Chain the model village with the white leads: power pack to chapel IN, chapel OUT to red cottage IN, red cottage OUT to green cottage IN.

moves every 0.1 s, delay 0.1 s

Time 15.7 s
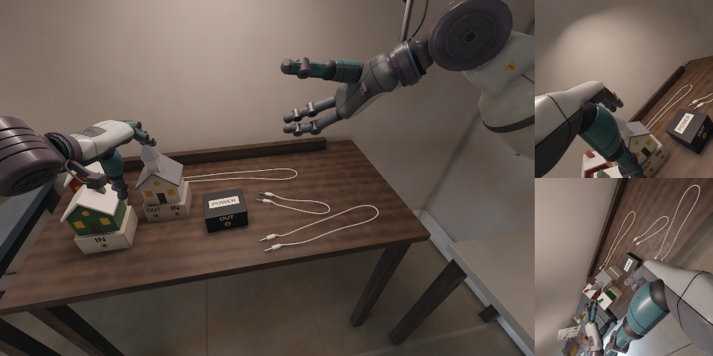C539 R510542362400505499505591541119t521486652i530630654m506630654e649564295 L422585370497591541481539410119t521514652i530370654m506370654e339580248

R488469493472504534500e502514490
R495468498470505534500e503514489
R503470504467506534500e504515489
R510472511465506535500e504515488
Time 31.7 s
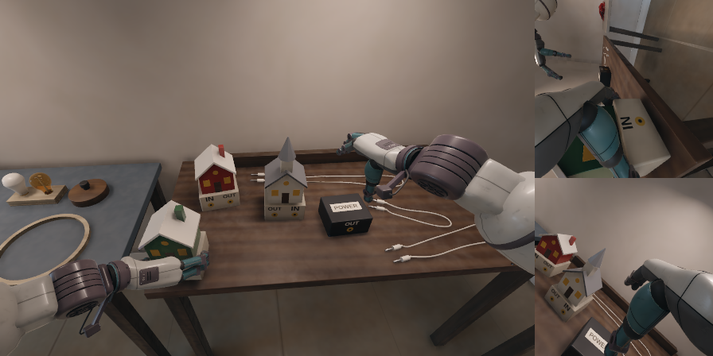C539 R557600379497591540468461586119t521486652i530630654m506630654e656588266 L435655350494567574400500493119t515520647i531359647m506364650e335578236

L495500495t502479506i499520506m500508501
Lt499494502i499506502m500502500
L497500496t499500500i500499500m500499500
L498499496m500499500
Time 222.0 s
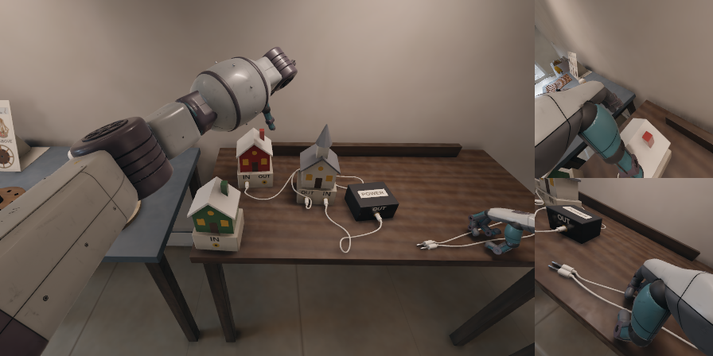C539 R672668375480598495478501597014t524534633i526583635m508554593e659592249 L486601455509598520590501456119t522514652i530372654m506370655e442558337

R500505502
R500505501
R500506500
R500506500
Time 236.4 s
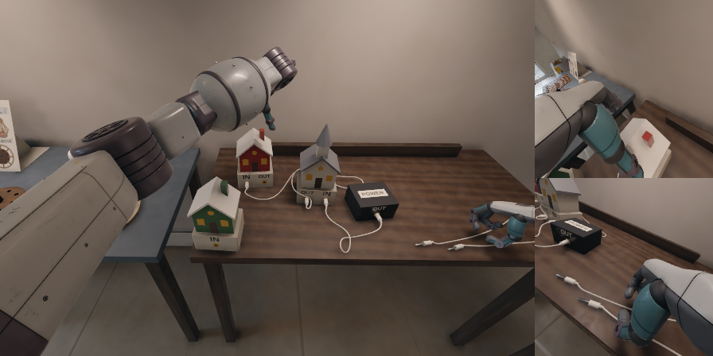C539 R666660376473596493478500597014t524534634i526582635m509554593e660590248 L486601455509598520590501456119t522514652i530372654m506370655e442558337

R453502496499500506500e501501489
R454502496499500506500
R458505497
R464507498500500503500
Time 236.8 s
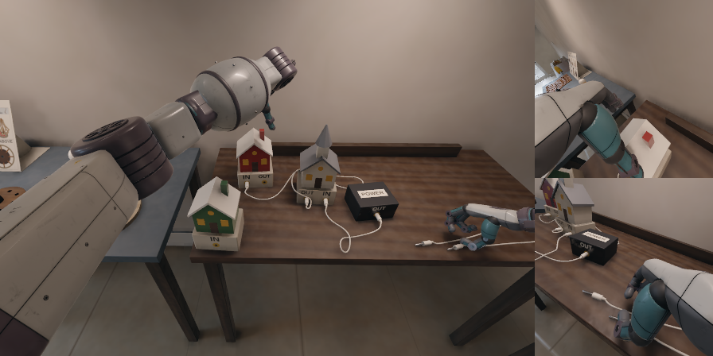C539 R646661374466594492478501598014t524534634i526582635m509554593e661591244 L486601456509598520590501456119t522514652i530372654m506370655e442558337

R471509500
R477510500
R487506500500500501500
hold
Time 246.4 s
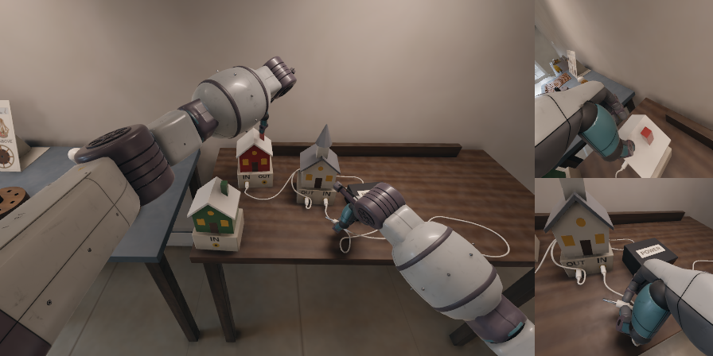C539 R555657384463592510564518574000t524543633i527569635m509556579e622630266 L486607455508598520590501456048t521476653i529408654m506407654e442562336

R452503523498519500500e439516538 L500507500
R453503525498519500500e439510537 L500507500
R454503526498519501500e437506536 L500507500
R455502528498519501500e436501536 L500506500
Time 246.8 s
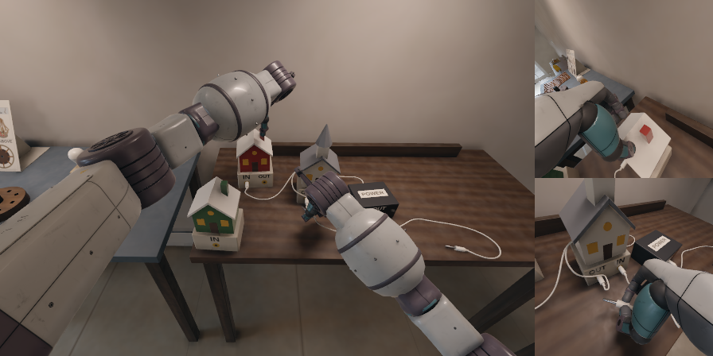C539 R535658394466592517582521553000t524543633i527569635m509556579e596638282 L486610455508598520590501456051t521478653i529406654m506406654e442563336

R456503530498520500500e436495535 L500507499
R457502533498520500500e436490535 L500506500
R458502534499519500500e437484534 L500505500
R459504534499518500500e439480532 L500507500499500500500
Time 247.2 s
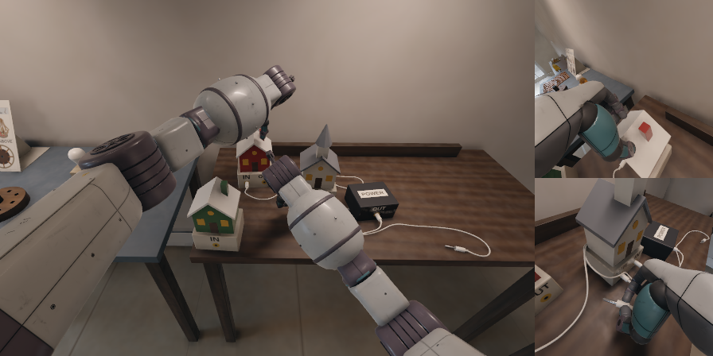C539 R517658407470592525594523526000t524543633i527569635m509556579e569636297 L486612455509598520590501456051t521478653i529406654m506406654e442564336

R463507533499516500500e445477528 L500504500
R469512530500512501500e454477523 L500503500
R477518523500507501500e468483515 L500505500
R485518516500503500500 L501504500
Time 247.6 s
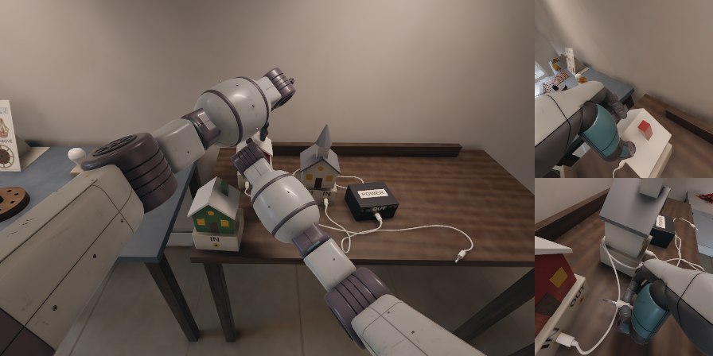C539 R502661422476592530597524503000t524543633i527569635m509556579e546627309 L486615455509598519590501456051t521478653i529406654m506406654e443565335

R493513508
hold
R501501500t502517491i503483489
Rt502513494i503487492m500500499
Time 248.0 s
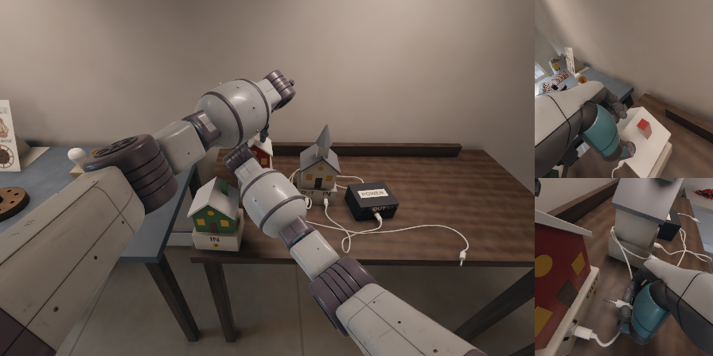C539 R497666426477592530597524501000t524543633i527569635m509556579e540623312 L486616455509598519590501456051t521478653i529406654m506406654e443565335

Rt501509496i501490494m500500498
Rt501508497i499491495m500500499 L500501500
Rt502508496
Rt502510496m500500501
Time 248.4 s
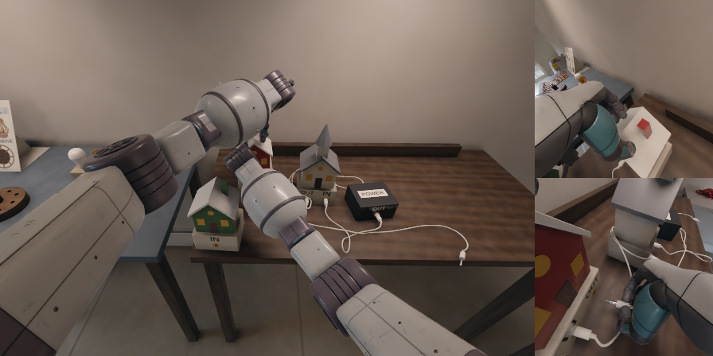C539 R497666426477592530597524501000t524543633i527569635m509556577e540624312 L486616455509598519590501456051t521478653i529406654m506406654e443565335

hold
hold
R501501504499504500500 L499502500
R502501508498508500500e494486512 L499504500500501499500
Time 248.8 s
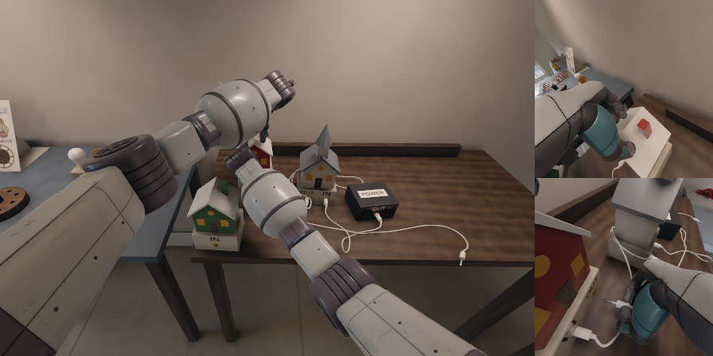C539 R497666426477592530597524501000t524543633i527569635m509556578e540624312 L486616455509598519590501456051t521478653i529406654m506406654e443566335

R502500509498508500500t502511495i502489494e496482515 L499505500
R502500507498507500500t502512495e497485513 L499505500
R501499504
R500500500499501500500t502513494i503488493
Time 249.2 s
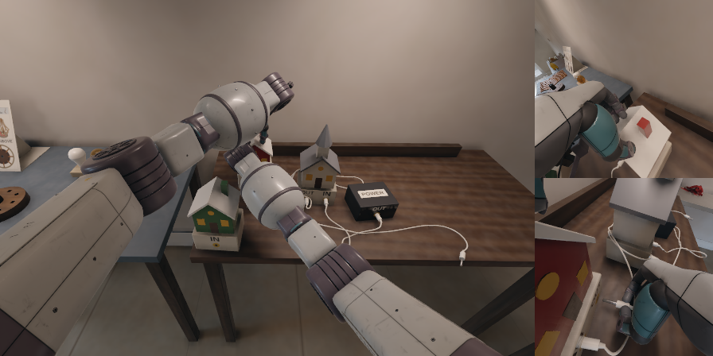C539 R499666430480593531596524489000t524543633i527569636m509556578e538618317 L486617455510598519589500455051t521478653i529406654m506406654e443567335

R500499500
hold
Rt501510496i499490495
hold
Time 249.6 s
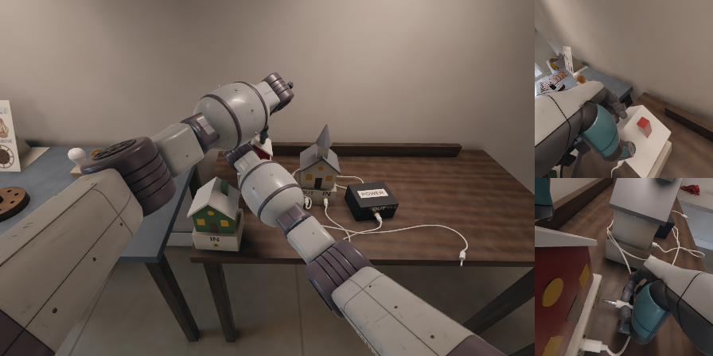C539 R498666430480593530596524488000t524543633i530569636m509556578e537617317 L486617455510598519589500455051t521478653i529406654m506406654e442567335

Ri500490495
R500500500
L500500500
hold
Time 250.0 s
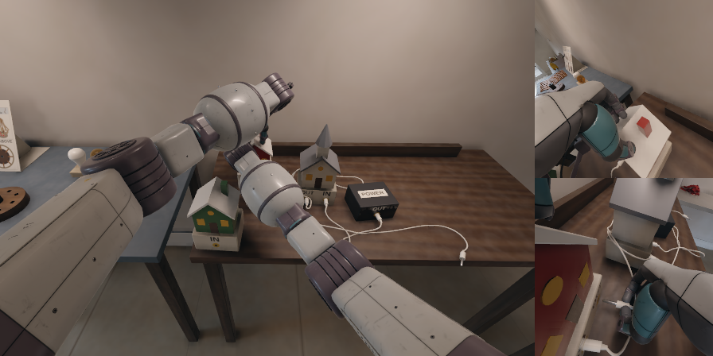C539 R498666430480593530596524488000t523543634i528569636m509556578e537617317 L486618455510598519589500455051t521478653i529406654m506406654e442567335

hold
hold
R500500500500499500500
R501499501501498500500
R501499503501498500500
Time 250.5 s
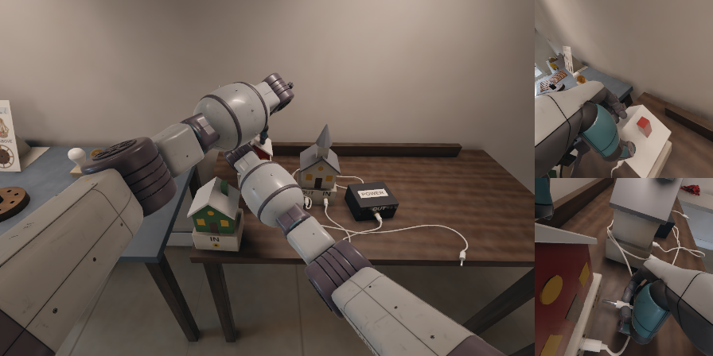C539 R498667430480593530596524489000t523543634i528569636m509556578e537617317 L486618455510598519589500455051t521478653i529406654m506406654e442567335

R501500504
R500500505
R499500506e502492507
R499500506e504490508
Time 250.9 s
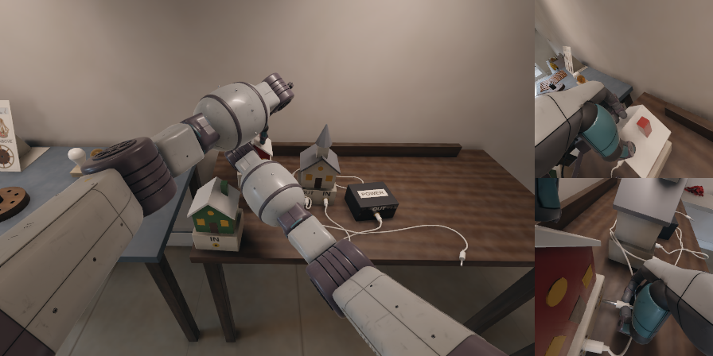C539 R499666431480593530597524491000t523543634i528569636m509556578e538616318 L486618455510598519589500455051t521478653i529406654m506406654e442567335

R500499506t502511495i501489494e503491507
R500500505t502510495e500493505
R500500505
hold
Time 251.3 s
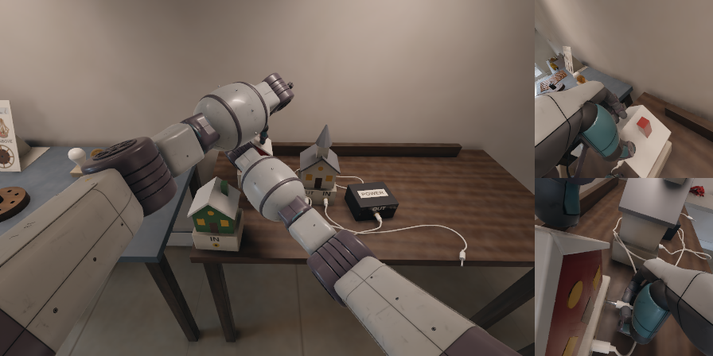C539 R498666434480593530597524491000t523543634i527569636m509556578e538613321 L486618455510598519589500455051t521478653i529406654m506406654e442567335

Rt502513494i502488493
Rt503515493i503486492
Rt503516492i503484491
Rt504518491i504483490
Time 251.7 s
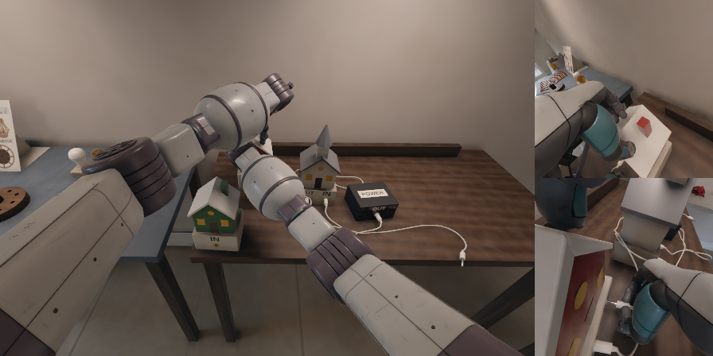C539 R498666435480593530597524491000t523543633i527569636m509556578e538612321 L486618455510598519589500455051t521478653i529406654m506406654e443567335

hold
R500500501t503515492i502486491 Lt500498500m500501500
R501501501t503514494i503487493 L500506500t500499500m501500500
R500501503t503516492i503485491 L501513500499499501500t500493499i500503500m500502500
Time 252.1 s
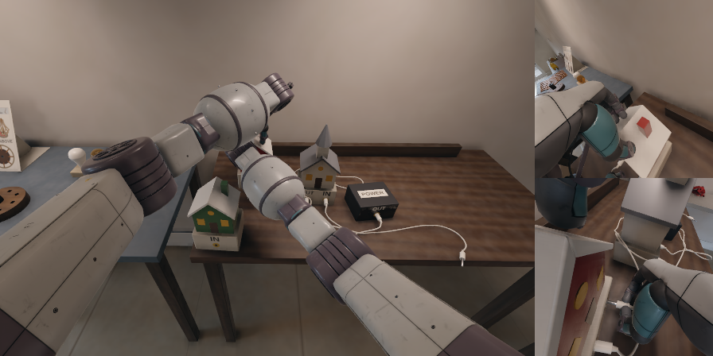C539 R498666435480593530597524491000t523543634i527569636m509556578e538612321 L486618455510598519589500455051t521478653i529406654m506406654e443567335

R500501504t503518491i503483490 L501517501t500489498i500506499m500503499
R500501506500501500500t503519490i502481488e500493506 L501521501t499492499i500505500m500502500
R499501511t503521488i501480486e501487511 L500523501t499493499
R498501518e498481515
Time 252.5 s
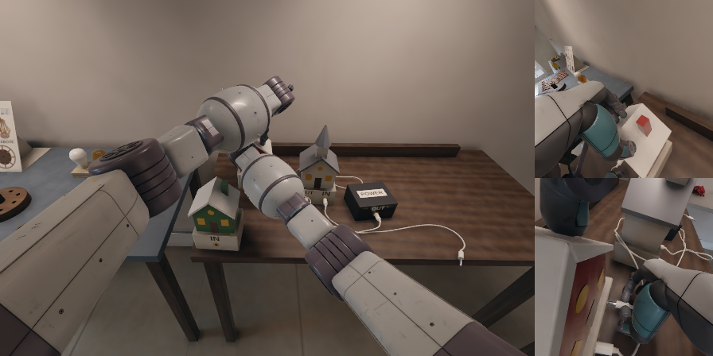C539 R498667437480593531597524490000t523543634i530569637m509556578e537610324 L486619457509598520590501456052t523477653i530404654m506406654e445568337

R498501523e495476517
R499500525e492474517
R499499521e493479513
hold
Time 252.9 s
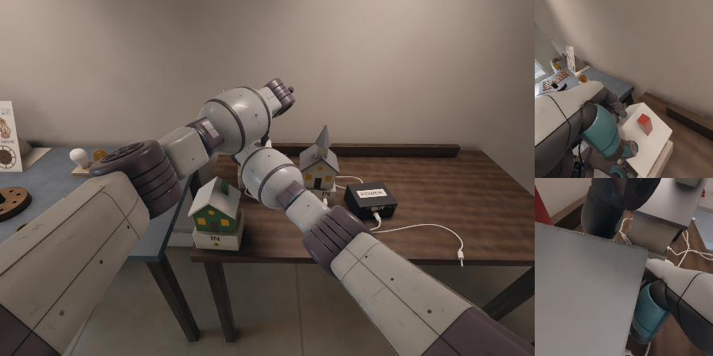C539 R498667443480593530597524490000t520544633i528569636m509556578e535601330 L486620457508598521590502457055t527479653i530403655m506405654e445568337

hold
hold
R500499510
R500499506
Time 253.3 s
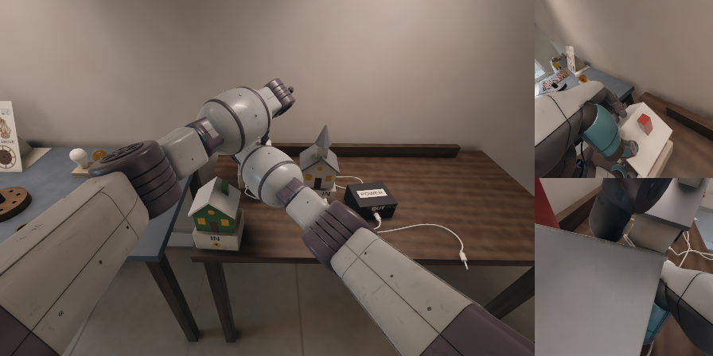C539 R498667443480593531597524490000t518545632i528569636m509556578e536601331 L486620457508597521590502457055t527479653i530402655m506404654e445568337

R500499504
R500500503
R500500503
R500500502
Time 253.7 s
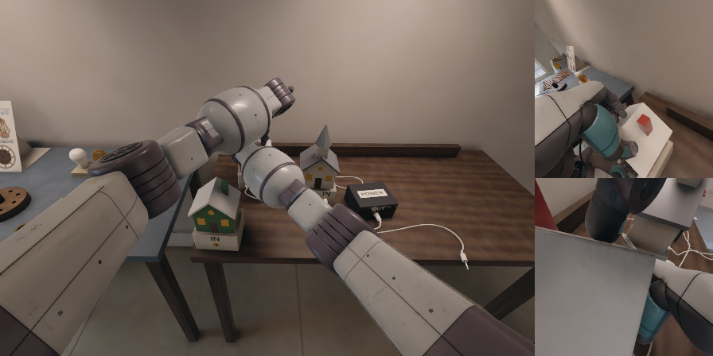C539 R498667442480593531597524490000t519544633i528569636m509556578e537602330 L486620456508598520590502457055t526479653i529403655m506405654e444568337

hold
hold
R500500502t505515493i502484491 L501513504m500503500
Rt502505498i501494497 L501507504t496494500i501504500m500501500
R500500501t500499500i499500500 L501503504t495499500i501501500m500498500
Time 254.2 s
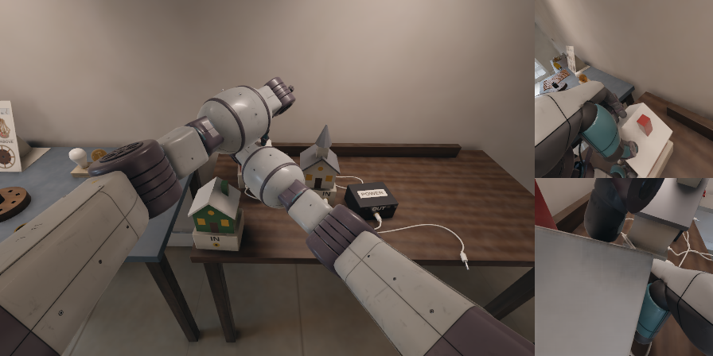C539 R498667441480593530597524490000t520544633i530569636m509556578e538602329 L486619456508598520590502457055t526480653i529403655m506406654e445568336

Ri498501500 L501499503t496503500i501498500m500496500
R500500500t500499500i499501500 L501494502t497504500
R500500498t500499500i500501500 L500489501t498504500i500498500e497491501
R500501494t500497499i500503499 L500485500t499502500m500499500e498489501
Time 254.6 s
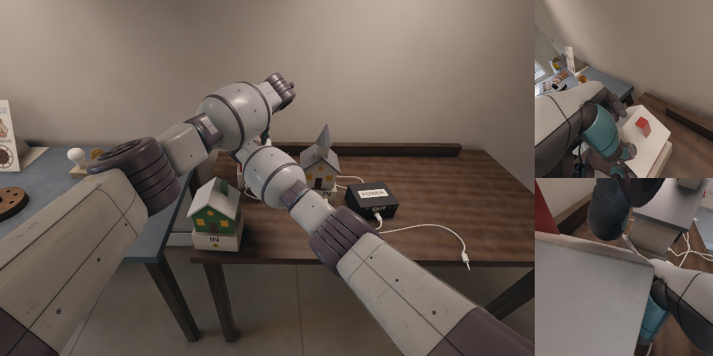C539 R498665440480593531597524490001t520542633i528571637m509556578e539603327 L486617455508598519590501456060t522482654i530402655m506402654e444567335

R500500491t501494500i499509499m500499504 L500483500e499490501
R501496490t503491501i498511498m500499507 L501480501e500489501
R502493489i498509499m500500507 L501479501
R502490487t503496500m500500507 L501481501
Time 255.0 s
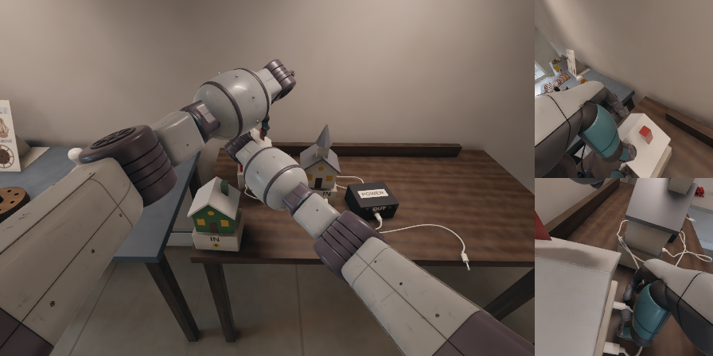C539 R498663437480593531597524490012t522535634i527580635m509555583e542605327 L486608456509598519590501456061t521483654i530401655m506402654e444562336

R501486486t502500499m500500507 L501482501
R501482486m500499506 L500487501
R501481485i500499500m500499505 L500491501
R500482486
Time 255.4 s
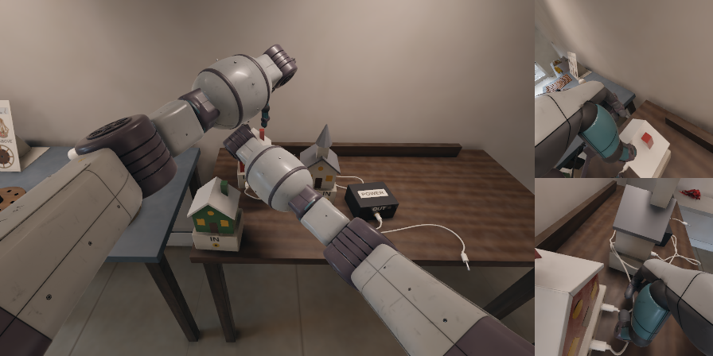C539 R499656432480593531597524490014t524534633i526583635m509555590e547609325 L486600456509598519590501456061t521483654i530401655m506402654e444557337

R501485488 L500501500
R501491493
hold
hold
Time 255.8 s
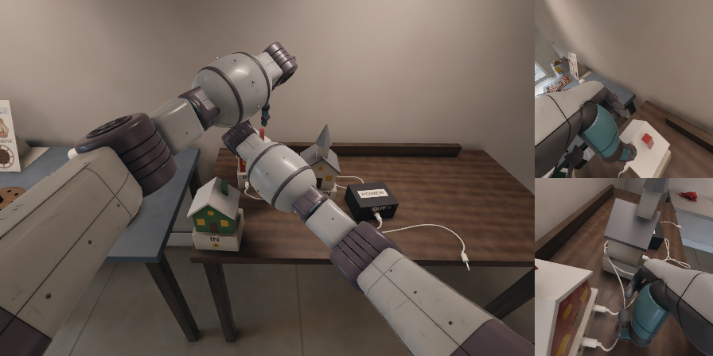C539 R499649427480593531597524490013t524534633i526582635m509554593e550610324 L486599456509598519590501456061t521483654i530401655m506402654e444557337

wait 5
L500502500
hold
hold
hold
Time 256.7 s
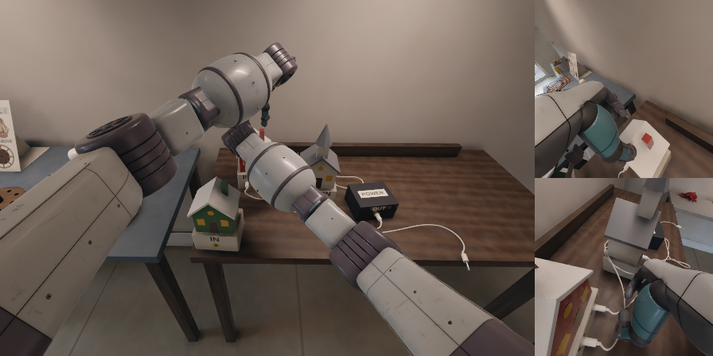C539 R499649427480593531597524490013t524534633i526582635m509554593e550610324 L486600456509598519590501456061t521483654i530401655m506402654e444557337

Lt500502500i500497500m500499500
Lt500516500i500480497m500489499
Lt497536495i500459488m500469494
Lt498549486i500449480m500450484
Lt501546478m500453481
Lt499528481i500478486m500471485
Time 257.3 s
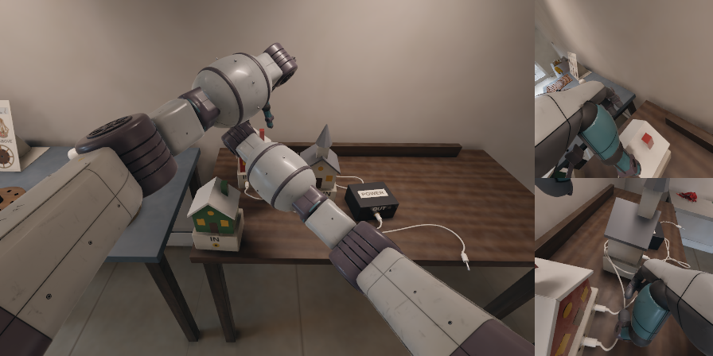C539 R499649427480593531597524490013t524534633i526582635m509554593e550610324 L486600456509598519590501456119t519515650i530364645m505373649e444557337

Lt501514487i500490492m500485490
Lt502510491
hold
Lt501501499
